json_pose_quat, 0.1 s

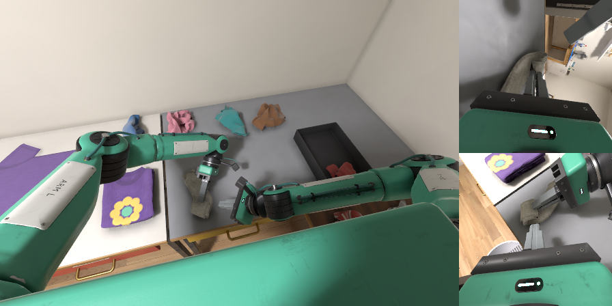R 374 -48 873, 38 66 -65, 87 -50 1, 0. L 427 22 833, -75 42 -50, -44 24 86, 4. Base. Head -12 54. Camera 127 -17 1512, 57 -12 -81, -21 -98 0
{"right": {"position": [0.374, -0.048, 0.873], "rotation": [0.208, -0.784, -0.456, -0.365], "gripper": 0.000}, "left": {"position": [0.427, 0.022, 0.833], "rotation": [0.251, 0.438, -0.747, -0.431], "gripper": 0.004}, "base": [0.000, 0.000, 0.000], "head": [-0.211, 0.942]}

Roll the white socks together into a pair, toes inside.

{"right": {"position": [0.376, -0.046, 0.873]}, "left": {"position": [0.433, 0.019, 0.831], "gripper": 0.005}}
